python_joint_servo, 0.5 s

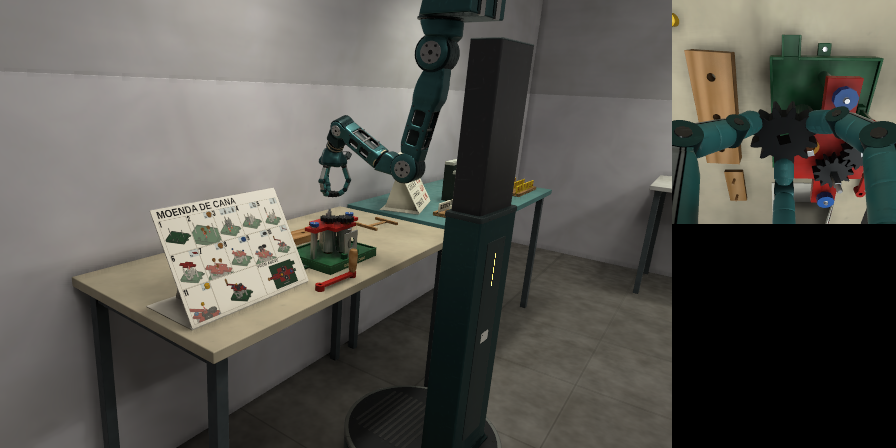R joints -10 4 117 -22 -87 -150, 439 22 209, 0 0 -100, -90 43 0, 42, tips 0 -29 151, 26 15 151, -26 15 151. Torso joints 838. Base. Camera -720 1325 576, 63 -73 -27, -75 -66 4
arm.servo_j([-0.176, 0.075, 2.034, -0.382, -1.518, -2.622])
arm.gripper.move(0.042)
arm.move_thumb(0.000, -0.029, 0.151)
arm.move_index(0.026, 0.015, 0.151)
arm.move_middle(-0.026, 0.015, 0.151)
torso.move(0.838)
base.move(0.000, 0.000, 0.000)

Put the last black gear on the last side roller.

arm.servo_j([-0.183, 0.069, 2.045, -0.386, -1.523, -2.618])
arm.gripper.move(0.027)
arm.move_thumb(0.000, -0.002, 0.137)
arm.move_index(-0.009, -0.005, 0.129)
arm.move_middle(0.009, -0.005, 0.129)
